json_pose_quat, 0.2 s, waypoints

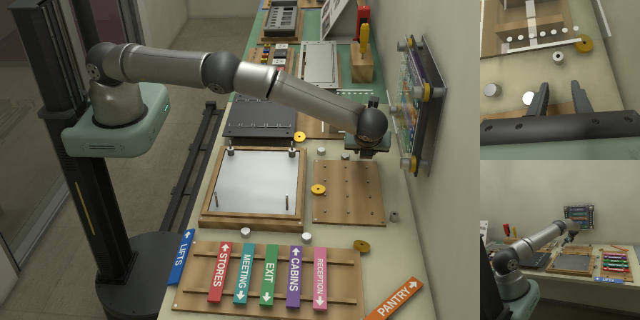R 748 -50 24, 6 64 -77, 100 -9 0, 34. Base. Camera 605 -1139 786, -15 79 -59, 99 14 -7
{"arm": {"position": [0.748, -0.050, 0.024], "rotation": [0.229, -0.692, -0.635, -0.254], "gripper": 0.034}, "base": [0.000, 0.000, 0.000]}

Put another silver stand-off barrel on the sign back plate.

{"arm": {"position": [0.749, -0.039, 0.022], "rotation": [0.227, -0.693, -0.636, -0.252]}, "base": [0.000, -0.001, 0.000]}
